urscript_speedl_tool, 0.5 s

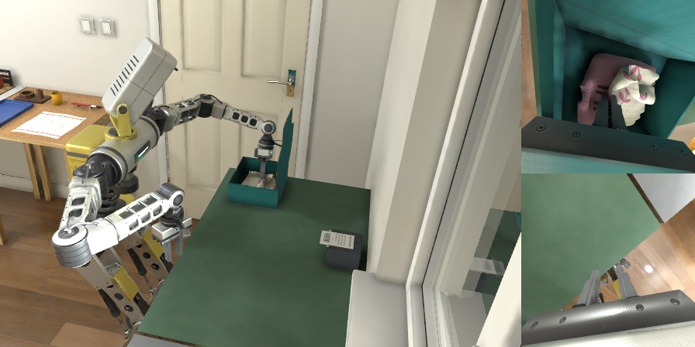R -213 962 1138, 0 100 0, -68 0 -73, 30. L 60 1075 1806, -8 93 -35, -21 -36 -91, 3. Base. Camera 1124, 2 51 86, 100 -5 0

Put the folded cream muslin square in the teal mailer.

speedl(in_tool([0.000, 0.000, 0.000, 0.00, 0.00, 0.00]), a=5) # right
rq_move(186) # right
speedl(in_tool([-0.001, -0.011, -0.001, 0.03, -0.01, 0.01]), a=5) # left
rq_move(214) # left
set_base([0.000, 0.000, 0.000])
